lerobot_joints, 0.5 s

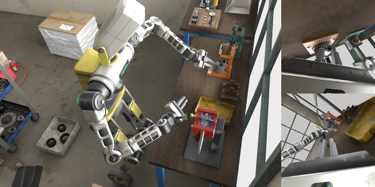R joints 15 22 -43 105 -88 32 -17, 398 80 926, 27 96 -6, 66 -23 -72, 11. L joints 20 73 -47 100 12 -51 41, 481 500 831, 64 42 -64, 1 84 55, 21. Torso joints 418. Base. Camera 550 -742 1989, -29 58 -76, 94 34 -10
{"right_j1.pos": 14.7, "right_j2.pos": 21.7, "right_j3.pos": -42.6, "right_j4.pos": 105.5, "right_j5.pos": -88.5, "right_j6.pos": 31.6, "right_j7.pos": -17.2, "right_grip.pos": 10, "left_j1.pos": 19.7, "left_j2.pos": 72.8, "left_j3.pos": -46.9, "left_j4.pos": 99.6, "left_j5.pos": 12.5, "left_j6.pos": -50.7, "left_j7.pos": 41.3, "left_grip.pos": 19, "t1.pos": 417.5, "forward.pos": 0.0, "left.pos": 0.0, "turn_left.pos": 0.0}

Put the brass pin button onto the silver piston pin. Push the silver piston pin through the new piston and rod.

{"right_j1.pos": 14.6, "right_j2.pos": 21.7, "right_j3.pos": -42.6, "right_j4.pos": 105.5, "right_j5.pos": -88.4, "right_j6.pos": 31.6, "right_j7.pos": -17.3, "right_grip.pos": 0, "left_j1.pos": 21.7, "left_j2.pos": 70.6, "left_j3.pos": -46.7, "left_j4.pos": 97.2, "left_j5.pos": 13.2, "left_j6.pos": -50.8, "left_j7.pos": 38.7, "left_grip.pos": 0, "t1.pos": 417.6, "forward.pos": 0.0, "left.pos": 0.0, "turn_left.pos": 0.0}
